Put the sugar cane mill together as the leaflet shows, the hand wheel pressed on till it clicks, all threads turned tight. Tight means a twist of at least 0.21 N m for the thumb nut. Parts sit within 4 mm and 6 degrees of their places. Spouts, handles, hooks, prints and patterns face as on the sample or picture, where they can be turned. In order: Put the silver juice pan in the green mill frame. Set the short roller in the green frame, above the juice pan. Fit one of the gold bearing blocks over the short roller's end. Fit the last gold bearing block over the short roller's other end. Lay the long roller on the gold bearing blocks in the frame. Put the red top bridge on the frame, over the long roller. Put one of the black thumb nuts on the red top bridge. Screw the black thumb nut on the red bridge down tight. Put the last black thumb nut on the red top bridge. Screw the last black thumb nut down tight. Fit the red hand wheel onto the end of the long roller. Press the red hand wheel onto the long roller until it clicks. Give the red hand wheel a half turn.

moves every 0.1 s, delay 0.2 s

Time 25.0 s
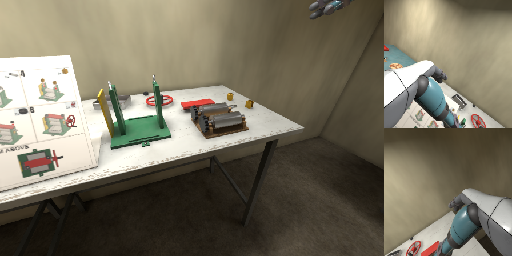C533 R588486373421550536536490593119t521486652i530630654m506630655e644574308 L418474310529554579591509460119t521513652i530370654m506370654e351519206 E468531

hold
R500499500 L500499500
R500496499e501496499 L500495499e501501506
R501491499e501491498 L501491499e503500510
R501486499e501487497 L501486499e504497510
R501483499e501484497 L501483499e504492507
R500480499e501481496 L501480499e505489506
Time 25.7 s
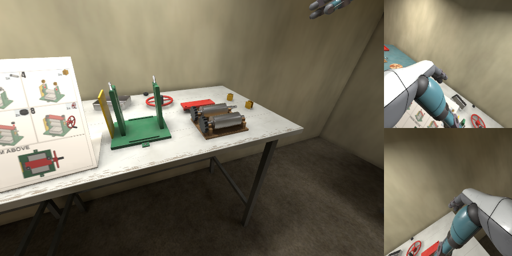C533 R588486373421550536536490593119t521486652i530630654m506630655e644573308 L418474310529554579591509460119t521513652i530370654m506370654e352520210 E468531

R500477499e502477496 L500477500e505486505
R500473499e503473495 L500473500e506483506
R501471499e504471495 L501471500e506481507
R501470500501500500500e504470495 L501470499e506480506
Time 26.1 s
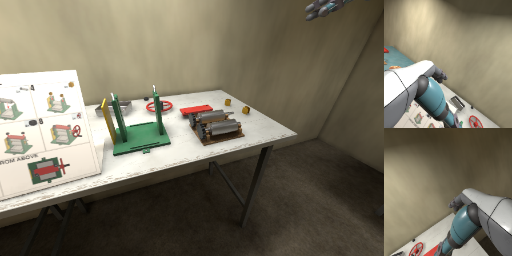C533 R586487375421550536536490593119t521486652i530630654m506630655e643575310 L416474312529553579591509460119t521513652i530370654m506370654e352525214 E468531

R500473501e503473496 L500473500501500501500e505481503
R499476500e502476497 L500476500e504482502
R499479500e501479497 L500479501e504483501
R500479500e501479497 L500479500e504482502
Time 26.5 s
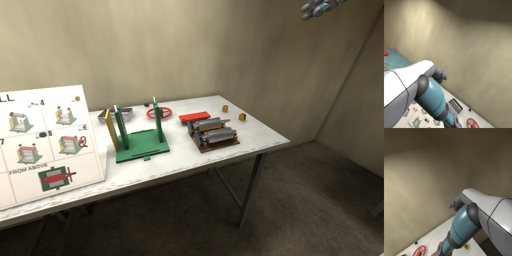C533 R585487378421550536536489593119t521486652i530630654m506630655e642573311 L414474315529553579591510460119t521513652i530370654m506370654e353528219 E468531

R500478500e501477497 L500478500e504482502
R500476500e502476498 L500477500e504481502
R500479500e501478498 L500479500e504483502
R500479500e501478498 L500479500e504482502
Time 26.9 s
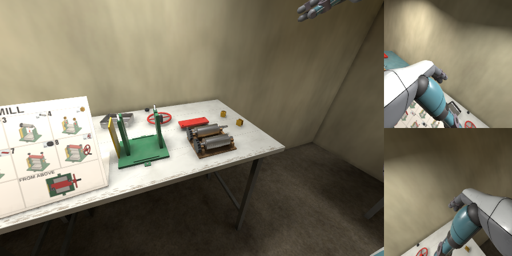C533 R583487380421550536536489593119t521486652i530630654m506630655e642575312 L413475317529553579591510460119t521513652i530370654m506370654e353531222 E468531

R500477501e502477498 L500477500e504481503
R500478500e502478498 L500478501e504482502
R500480500e501480498 L500479500e503483502
R500479500e501478498 L500478500e504482502
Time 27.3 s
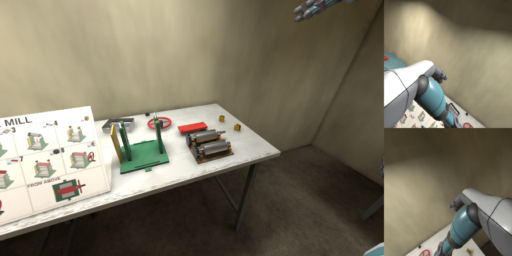C533 R582487382421550536536489593119t521486652i530630654m506630655e641574313 L412475319529553579591510460119t521513652i530370654m506370654e353532224 E468531

R500477500e501477499 L500478500e504481502
R500478500e501478499 L500478500e504481502
R500479500e501479499 L500479500e503482502
R500479500e501479498 L500479500e504483503
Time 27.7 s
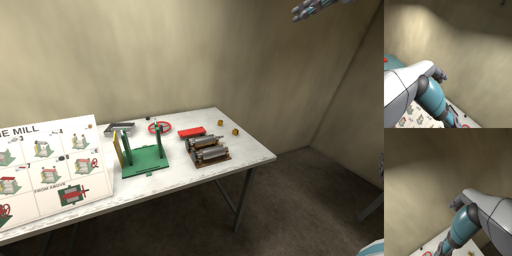C533 R581487384421550536536489593119t521486652i530630654m506630655e641574314 L411475321529553579591510460119t521513652i530370654m506370654e354534227 E468531

R500477500e501478498 L500477500e504481502
R500476500e500477499 L500476500e504479502
R500476499e500477499 L500477500e504480501
R500476499e501476498 L500476500e504479502
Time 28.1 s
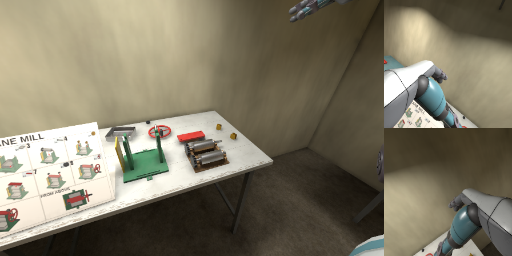C533 R580487386421550536536489593119t521486652i530630654m506630655e640574315 L410475323529553579591510460119t521513652i530370654m506370654e354536230 E468531

R500476500e501476498 L500476500e504479501
R501477500e500478498 L500477499e504480501
R501476500500500501500e500477498 L500477499e505480501
R500477500e500477498 L500476500e505480500
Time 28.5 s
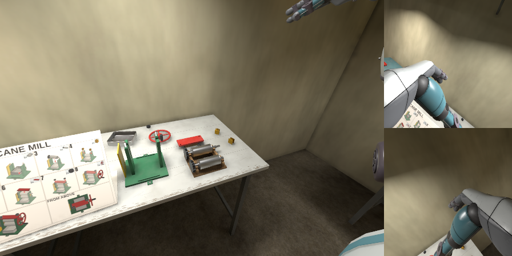C533 R578488388421550536536489593119t521486652i530630654m506630655e639574317 L408475325529553579591510460119t521513652i530370654m506370654e354537233 E468531

R500477500e500477498 L500477500e505481500
R500479500e499479498 L501479500e506482499
R500479500e498479498 L500479500e506483499
R499481500e498480497 L500481501e507484498
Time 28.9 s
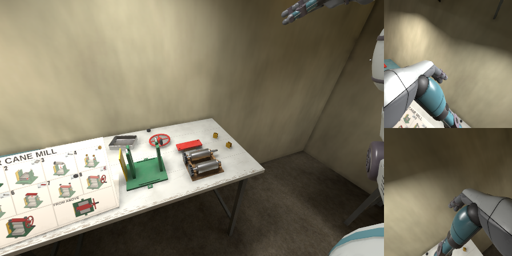C533 R577489391421549536536489593119t521486652i530630654m506630655e637575319 L406476328529553579591510460119t521513652i530370654m506370654e354540236 E468531

R499485501e497483497 L499486501e507487496
R499489501500500499500e497487497 L499490502e506492498
R499495502e498492498 L498495502e506498502
R499499502e500495499 L498500503499500499500e505503506
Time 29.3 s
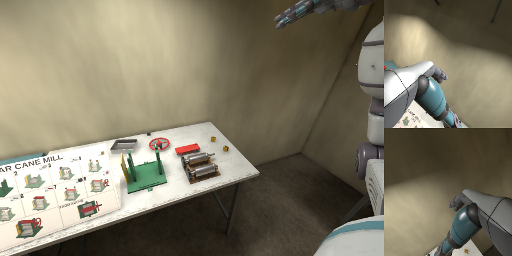C533 R574493396421549536536489593119t521486652i530630654m506630655e633579323 L404480333529553579591510460119t521513652i530370654m506370654e354545240 E468531

R499500502499501500500e501497500 L499500502e504503506
hold
R500497499500500500500
R501497498
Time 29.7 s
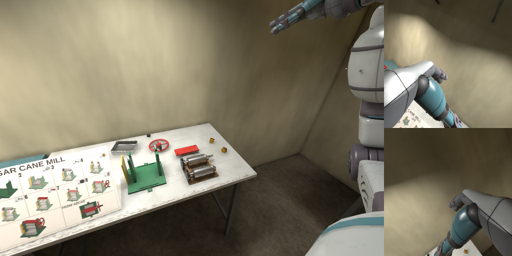C533 R572496399422551536536490593119t521486652i530630654m506630655e632581324 L402483336530554579591508460119t521513652i530370654m506370654e355550243 E468531

hold
E503502
E522511
E552527
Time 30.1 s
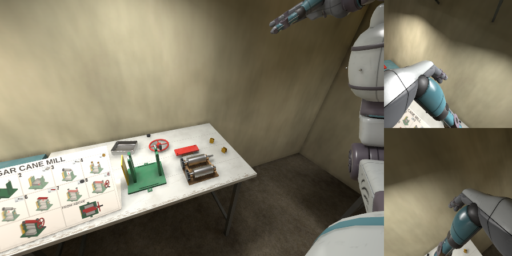C533 R572495398421551536536490593119t521486652i530630654m506630655e632581325 L402483336530554579591509460119t521513652i530370654m506370654e355550243 E468531

E586544
E606555
E607555
E584543
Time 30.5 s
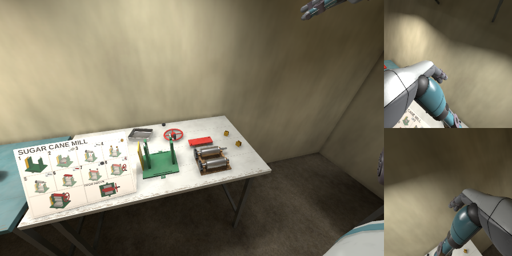C538 R598493386428551547549490586119t521486652i530630654m506630655e645578303 L420481350541554573584509446119t521513652i530370654m506370654e359548265 E477536

hold
hold
hold
hold
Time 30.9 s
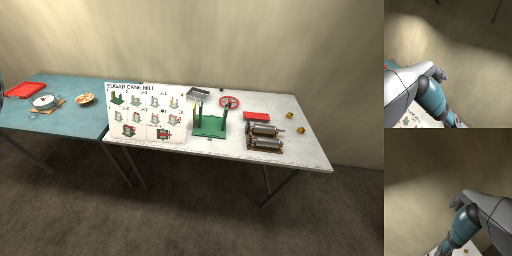C549 R650489339451550571578490562119t521486652i530630654m506630655e664574245 L472476372566554553558509419119t521513652i530370654m506370654e384543316 E498547

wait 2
L500500500
Rt500499500i500502500
R500500500t500492497i500510496m500505498
Rt500481490i500518489m500515491
Rt502474483i500524483m500521485
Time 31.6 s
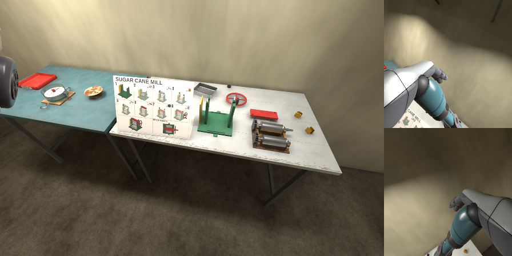C549 R653488335453550572580490559119t521486652i530630653m506630655e665573240 L476476373567554551556509417119t521513652i530370654m506370654e387542319 E500548

Rt501477482i500520483m500521483
Rt498487488i500513487m500512488
Rt499493493i500507493m500510491
Rt499498496i500503496
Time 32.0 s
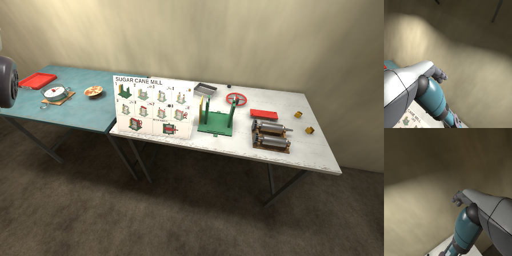C549 R653488335453550572580490559119t523460636i530655636m506653638e664573241 L476476373567554551556509417119t521513652i530370654m506370654e387543319 E500548

Rt500499498
hold
R499501501t500505504i500496504m500497504 L499502500500500501500
R496504503500499499500i500495505m500495505 L496505500501501502500
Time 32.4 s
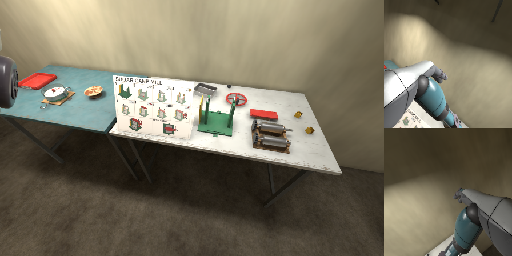C549 R653488335453550572580490559119t521455630i530660630m506660632e665573241 L476476373567554551556509417119t521513652i530370654m506370654e387542319 E500548

R490509507500497497500t500505504m500494505 L492513501501502503500
R483516511500494496500t501503504i500495505m500495505 L485522502502504506500
R476523516500492494500t501503502i500499500m500499500 L478532503503505508500
R469530522499490493500t500510506i500493504m500496501 L472539503504507511500
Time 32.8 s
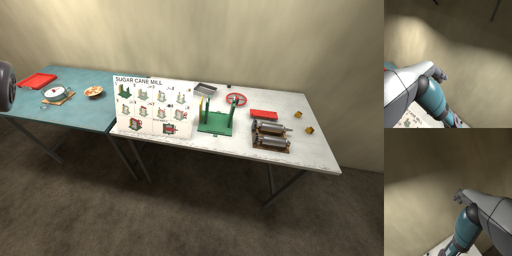C549 R651491337452552571578488561119t521460634i530655635m506655637e664575241 L474479373566555550554512417119t521513652i530370654m506370654e384544318 E500548

R465533524499488491500t500501502i500499501m500499501 L468545503504508512500e459534465
R463536525499487491500t500505503i500497503m500497502 L467548503504509513500e458534459
R462537525500487491500t500511506i500492504m500495503 L467549502505509513500e459533455
R462536525500487491500t500498499i500501500m501500500 L468549503505509513500e462530453
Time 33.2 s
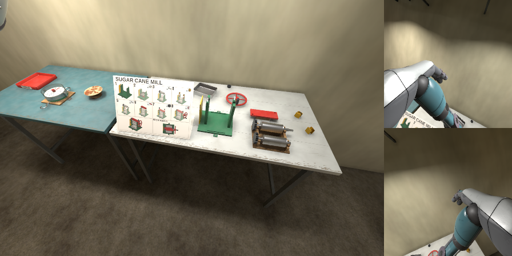C550 R639503345448558563566481572119t521466639i530651638m506652639e661582243 L463496374562563548543524413119t521514652i530370654m506370654e372556308 E500548

R462537526499487491500m500502499 L468550503504508513500
R463536526499487491500t500491496 L467549503504508513500
R463537526500487491500 L467549503505508513500
R462538526500487491500 L467550503505509513500
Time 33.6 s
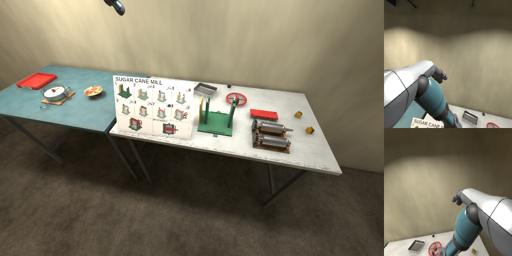C549 R622520356446567551547473584119t521465639i530651639m506652639e657590247 L448518375554571545525538411119t521514652i530370654m506370654e353570285 E500548

R462537526499488491500 L468549503505509513500
R462536526499488491500 L467549503504509513500
R462536526500487491500 L468550503504508513500e476494449
R462537526500487491500e487510519 L468549503505508513500
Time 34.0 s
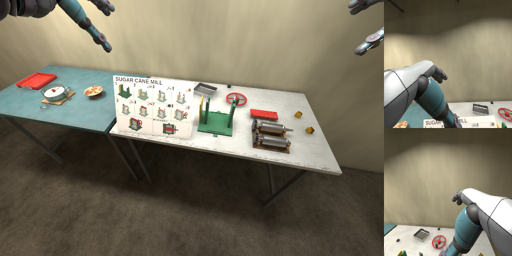C549 R608533366447573542530470590119t521464638i530652639m506652639e655592249 L436536377546577545508547412119t521514652i530370654m506370654e344574269 E500548

R462537525500488491500e485510522 L468549503505508513500
R462537526499488491500 L467550503504509513500
R461537526499488491500 L467550502504508513500
R461537526500487491500 L468549503505508513500
